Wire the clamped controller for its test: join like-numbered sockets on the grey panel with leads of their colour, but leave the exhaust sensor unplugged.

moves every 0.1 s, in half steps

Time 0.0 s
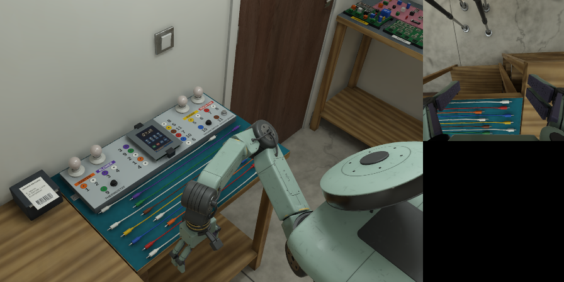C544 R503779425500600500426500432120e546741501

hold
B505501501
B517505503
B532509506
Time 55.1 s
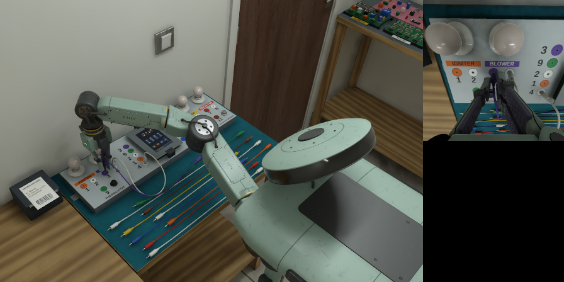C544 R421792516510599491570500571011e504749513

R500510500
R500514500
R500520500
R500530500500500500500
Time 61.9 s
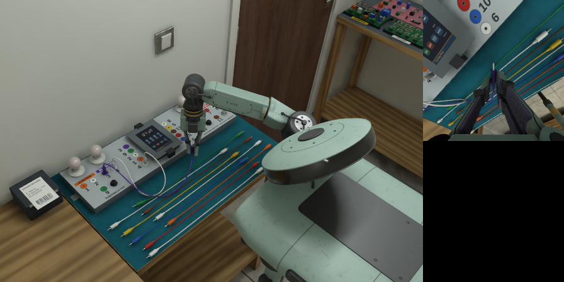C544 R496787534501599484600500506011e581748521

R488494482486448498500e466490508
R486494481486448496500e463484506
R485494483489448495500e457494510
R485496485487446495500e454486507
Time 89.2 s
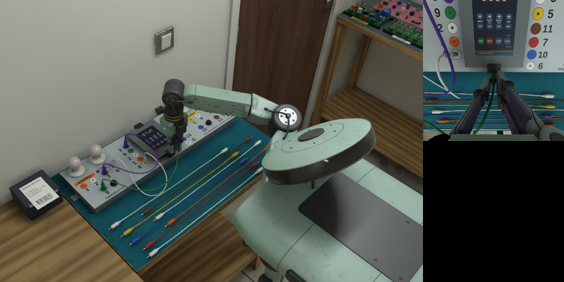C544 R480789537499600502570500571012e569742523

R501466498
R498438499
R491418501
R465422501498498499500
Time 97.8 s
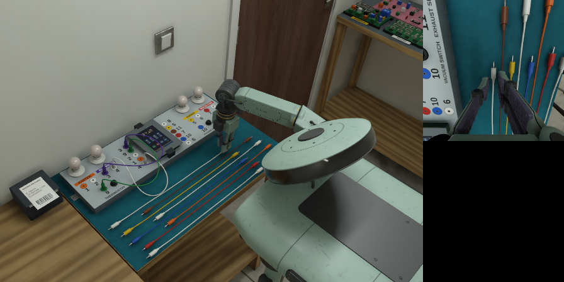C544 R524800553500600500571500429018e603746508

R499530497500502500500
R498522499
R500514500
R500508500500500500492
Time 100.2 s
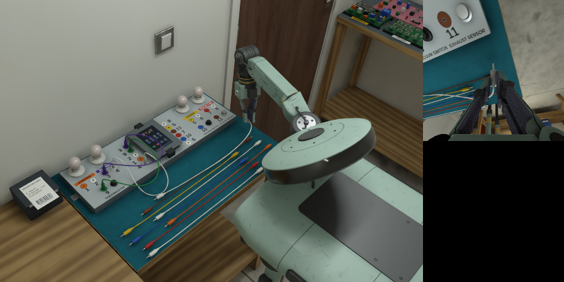C544 R548790581510596476591501541011e585746519

R488512512492452494500
R484522517493460495500
R481532520497474497500
R478536521499486497500
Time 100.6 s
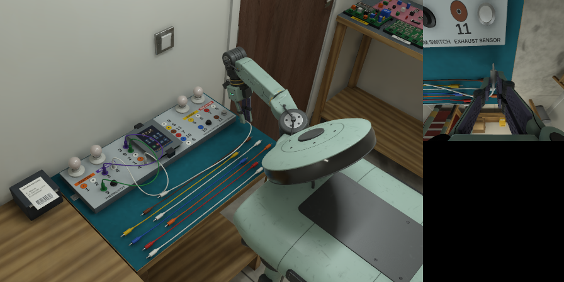C544 R545795585523594476572500569011e576747523

R482528516499494497500
R486520512e478502506
hold
R499502502502500501500
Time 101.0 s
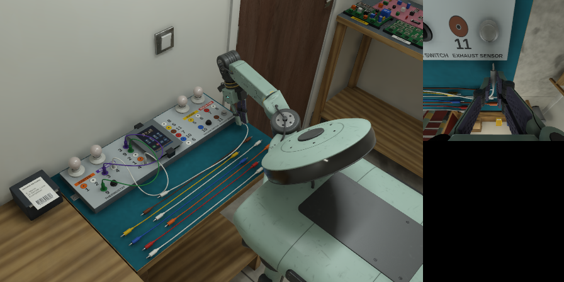C544 R542799587525594476570500571011e572749525

hold
hold
hold
R493498506502500501500
R486498512503500503500
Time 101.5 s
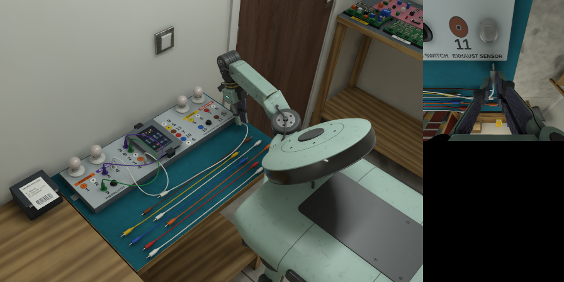C544 R542799588525594476570500571011e572749524

R486494512509500510500
R492490508515500515500
R492486508520500519497
R492486510519500521500
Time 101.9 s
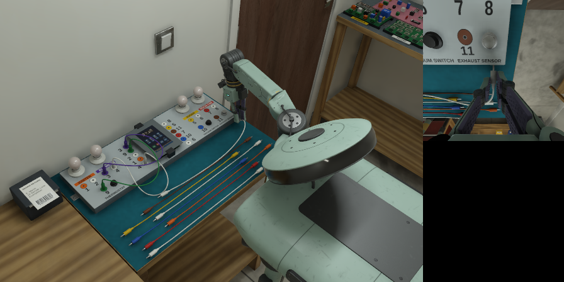C544 R540797590515598486570499571012e578747522

R490488509519500521500
R490492509519500521500
R490494509518500520500
R492496510515500517500
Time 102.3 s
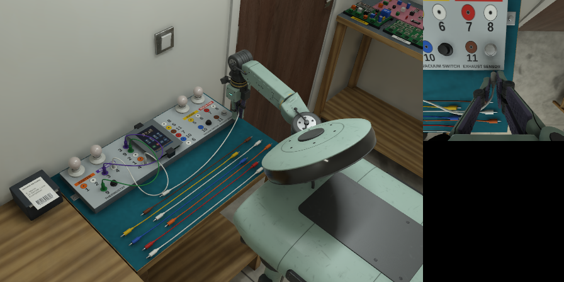C544 R537795592501600500570500571012e588746518

R493498506512500514500
R496496505509500510494
R499486502505500504494
R500470500502500501494
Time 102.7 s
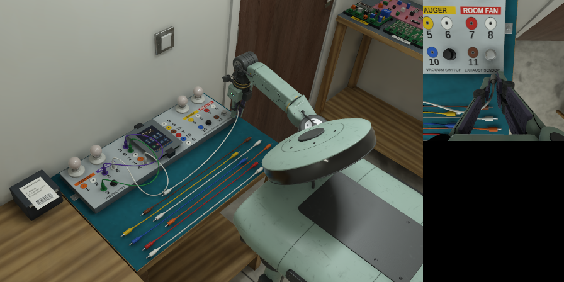C544 R537794593494600506570500571011e592747516

R501444498
R497422501
R481418503496500498500
R460426503495500496500
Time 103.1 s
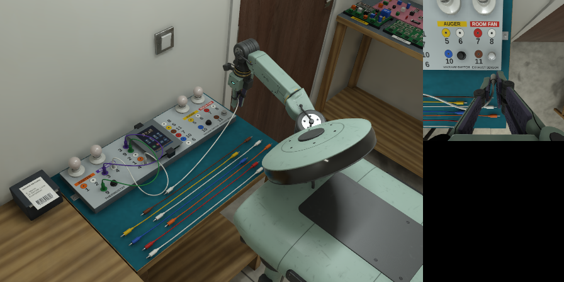C544 R535779593494600506570500571011e586740516

R430454506494500493500
R408480507493500491500
R399498508491500490500
R397506507491500490500
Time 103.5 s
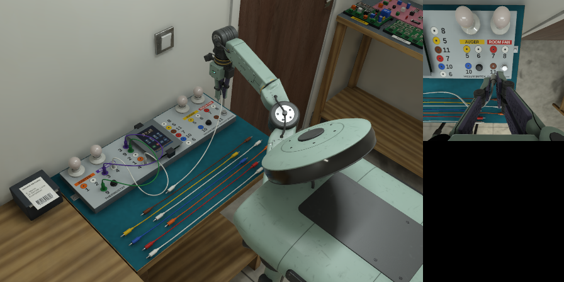C544 R520772594499600501570501571011e564738522

R409522505493500491500
R429538505497500492500
R453554504497500497500
R477558503
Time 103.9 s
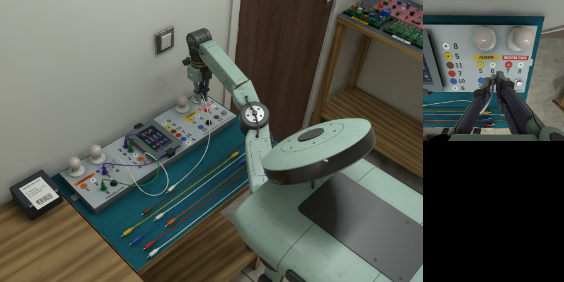C544 R501780595505600495570500571011e545743525

R490546502500500500500
R497530501
R500514500
R503506499
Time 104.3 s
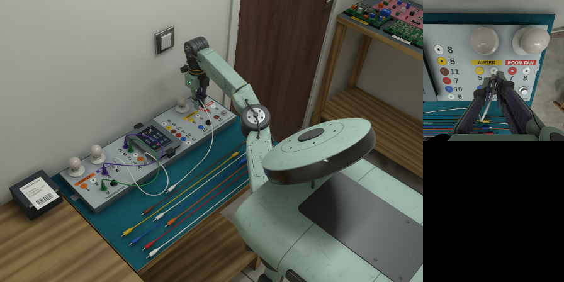C544 R500787596506600495570500571011e547746526

hold
R500500500
hold
hold
R502510501505500504500
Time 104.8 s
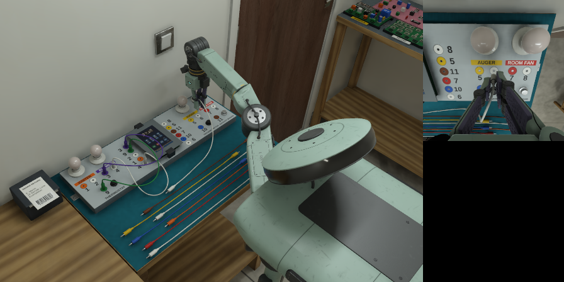C544 R500788596505600495570500571011e547746526

R502518501508500508500
R503518499506500507500
R501516498
R500514500
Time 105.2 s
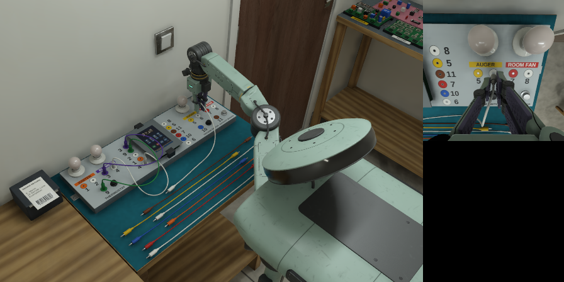C544 R501791595501600499570500571011e555747526

R500510500
R500508500
R500510500
R500514500
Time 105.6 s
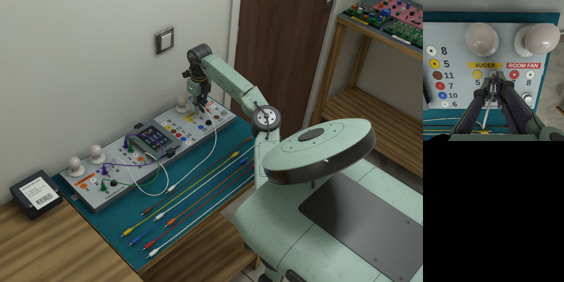C544 R501793595502600499570499571011e555748527

R500518500
R500526500
R500532500
R499530502
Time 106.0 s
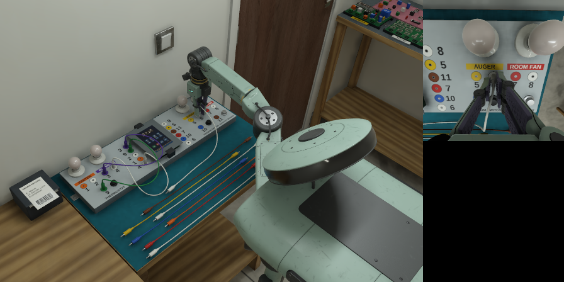C544 R501796595501600500570499571011e557749527

R499522502
R499510502498500499500
R499500502
R500496500
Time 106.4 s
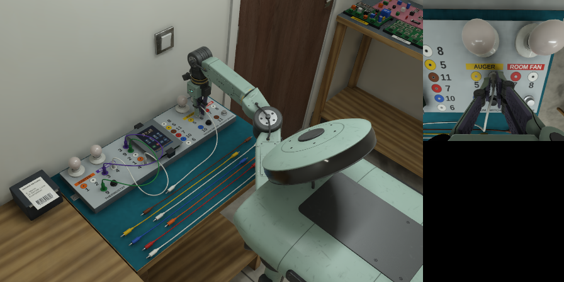C544 R501796596501600499570500571011e556749527

R498494499
hold
hold
R500494500500500500510
R500494500500500500507
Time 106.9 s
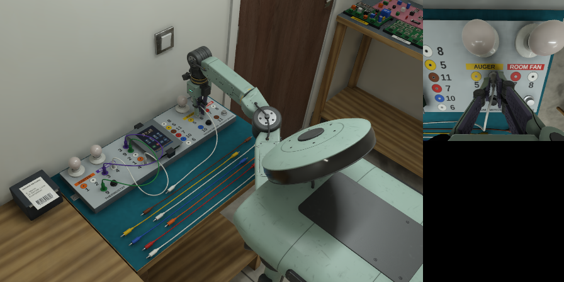C544 R501796596502600499570500571011e556749527

hold
hold
R500492500
R500474500
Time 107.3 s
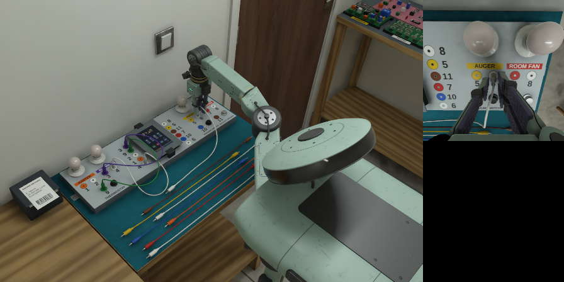C544 R501794596502600499570500571018e556748527

R502450496
R508430492
R513426475500494500500
R513432453500482500500
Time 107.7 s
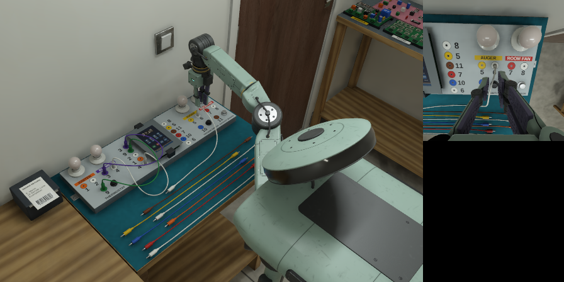C544 R502780592501600499568500573018e555742525

R505452431500466500500
R491482416500452500500
R483506411499444502500
R479512409497442501500
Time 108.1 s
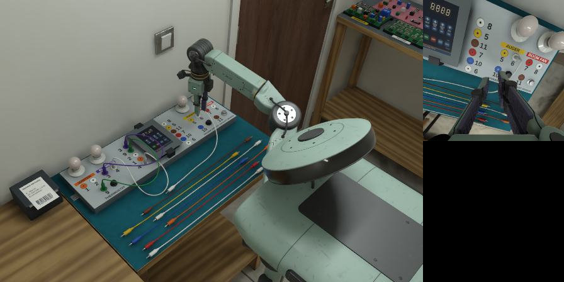C544 R500776574501600501537499593018e568737521

R480510407498442499500
R479510409498442499500
R479510409497442501500
R477510408497442501500
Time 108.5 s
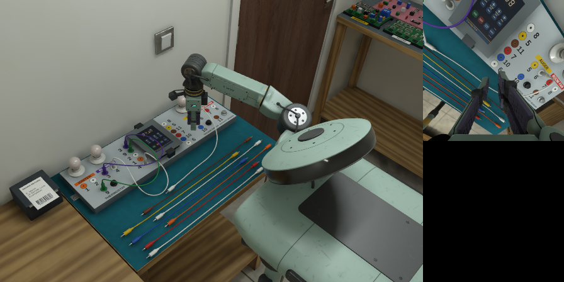C544 R496778554501600501495499600018e575738519

R477510408497444501500
R476510408497442501500
R477512408497442501500
R477510410498444499500
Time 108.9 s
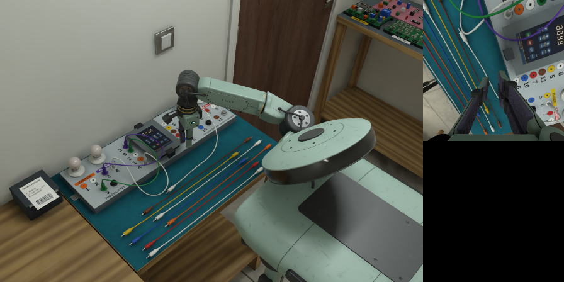C544 R491780534500600501454499589018e578740519

R476516412498444499500
R476526412497446501500
R481542427497454501500
R487560449497468501500
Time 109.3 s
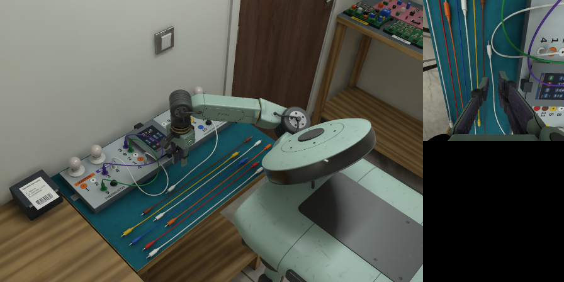C544 R487787518500600501425499567018e575743522

R493562471498482499500
R496548488498492499500
R500528496
R500512500
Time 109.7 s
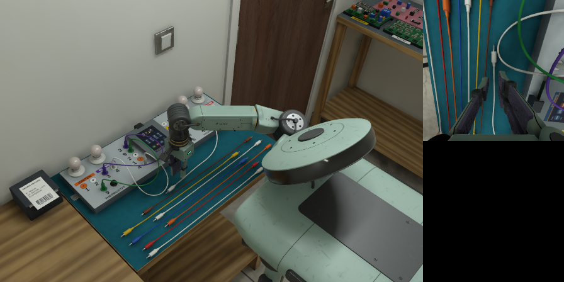C544 R486796515500600500422500562018e574749524

hold
R500500500
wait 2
R498510499
R497520497
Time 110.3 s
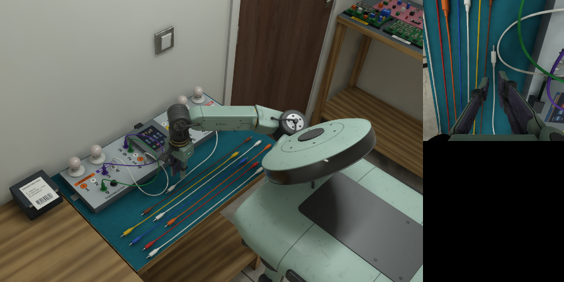C544 R486797515500600500422500562018e574749524

R496530494
R495536491500498500500
R492534488
R489526485
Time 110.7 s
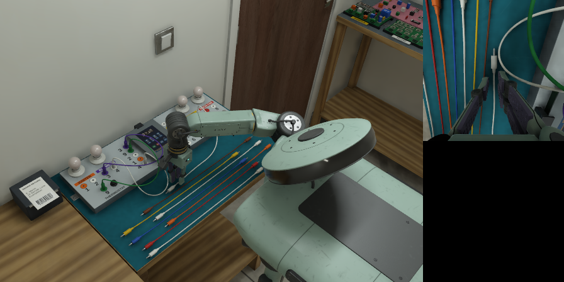C544 R485804513500600500421500562018e573752525

R485516479
R481506477
R485502483
R491502490500500500492
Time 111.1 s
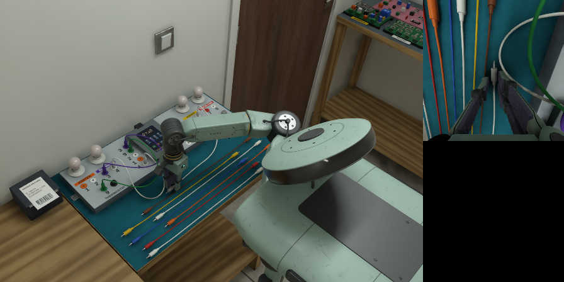C544 R481806509501600500421500562018e569752526

hold
hold
hold
R500498500
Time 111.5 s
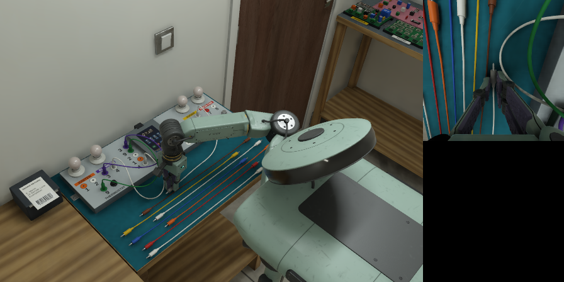C544 R481806508501600500421500562012e569752526

R500484500
R501466503500502500500
R503444503502508501500
R504430506503518499500
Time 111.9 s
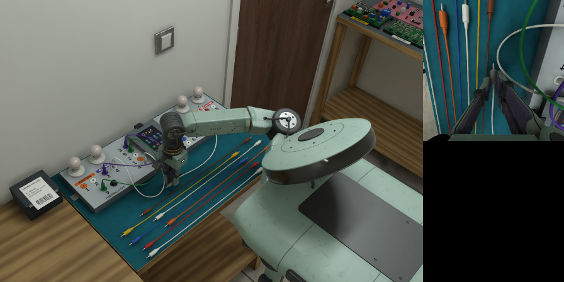C544 R481797509500600501424500565011e569748525

R507438509504530495500
R509456515505542493500
R511474520506550490500
R511486520506554490500
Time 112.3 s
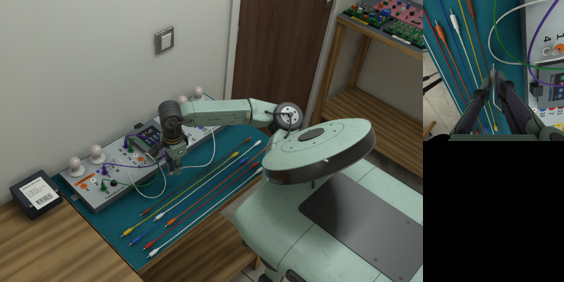C544 R483788512507600504449500586011e568739521

R511492520506556490500e488488497
R511494520505556489500e487496501
R510496522503556488500e486486496
R510494522503556488500
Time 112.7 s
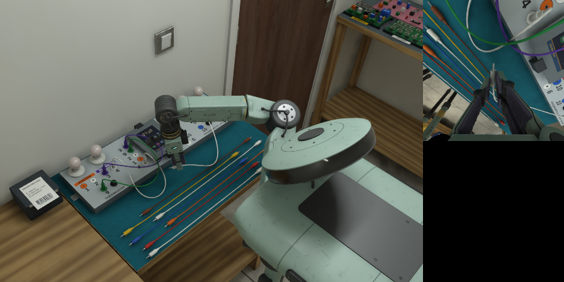C544 R486787517516599502489500599011e566735520

R511494520500554489500
R511494520500554489500e489510506
R510494522498554488500e487516510
R508496523498556488500e490502502
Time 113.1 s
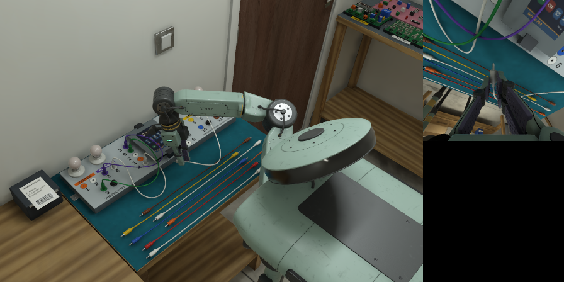C544 R488786521523597492530500596011e564735521

R508496523496556488500e491490496
R507500525496554490500
R502508527495546491500
R495518528496538494500
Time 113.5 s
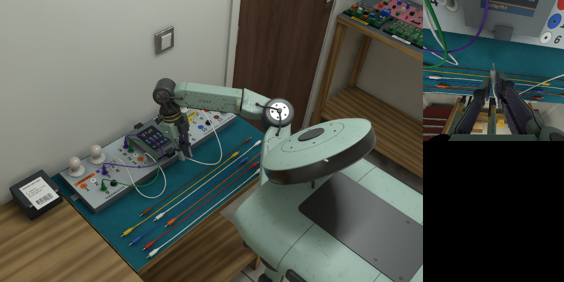C544 R489787527525594479563500577011e562734520

R487528527497524497500
R481532525498512499500
R483526519500506500500
R489518511
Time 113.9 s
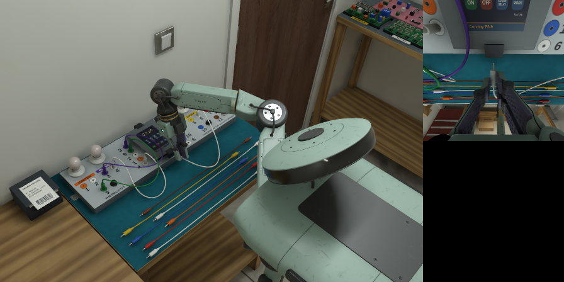C544 R486793532524594476570500571011e558738522

R494508504
hold
hold
hold
hold
